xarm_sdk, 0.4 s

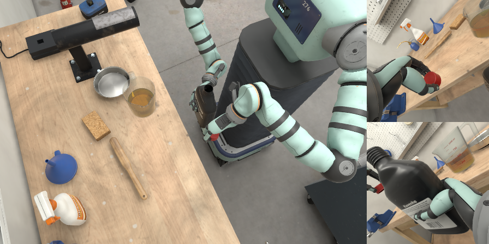R 388 71 945, 21 98 0, 98 -21 -2, 51, tips 12 4 105, 18 66 105, 4 67 105. L 437 216 1066, 1 0 -100, -99 -14 -1, 31, tips 14 -17 104, 16 -61 105, 3 -60 105. Camera 664 433 1875, -18 -33 -93, -91 41 3
right.set_servo_cartesian([387.9, 71.5, 944.8, -95.1, -88.7, -6.9])
right.set_gripper_position(534)
right.move_thumb(11.6, 3.6, 105.1)
right.move_index(17.8, 66.4, 105.1)
right.move_middle(3.8, 67.3, 105.0)
left.set_servo_cartesian([436.9, 215.7, 1066.0, -179.5, 0.0, -82.0])
left.set_gripper_position(327)
left.move_thumb(14.1, -17.2, 104.4)
left.move_index(16.4, -61.2, 104.9)
left.move_middle(2.9, -60.5, 104.7)

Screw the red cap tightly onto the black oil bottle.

right.set_servo_cartesian([387.9, 71.4, 945.4, -96.9, -88.7, -5.1])
right.set_gripper_position(375)
right.move_thumb(17.2, 46.7, 95.0)
right.move_index(16.9, 38.1, 96.1)
right.move_middle(3.6, 52.1, 100.6)
left.set_servo_cartesian([393.1, 146.3, 1113.7, -180.1, 0.0, -82.1])
left.set_gripper_position(170)
left.move_thumb(16.0, -56.2, 87.4)
left.move_index(16.7, -35.3, 95.1)
left.move_middle(4.1, -47.0, 99.9)
